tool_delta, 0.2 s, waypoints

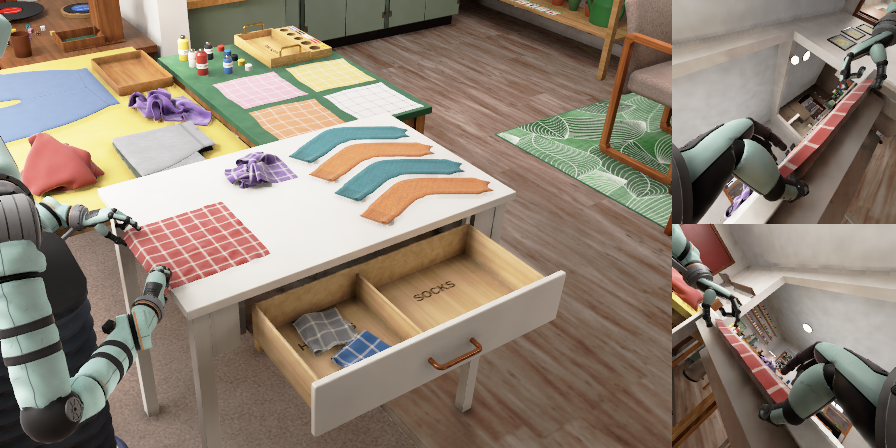R -357 1005 1270, 13 64 75, 10 -76 64, 31, tips 13 10 104, 13 69 105, 6 36 62. L -482 1005 1466, 77 64 -4, -64 77 4, 31, tips 12 -10 104, 13 -70 105, 5 -36 63. Base. Camera 1853, 1 55 84, 100 -2 0

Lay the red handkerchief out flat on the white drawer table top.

R500500501500500500501t500500500i500500500m500500500 L500500500500500500501t500500500i500500500m500500500 B500500500
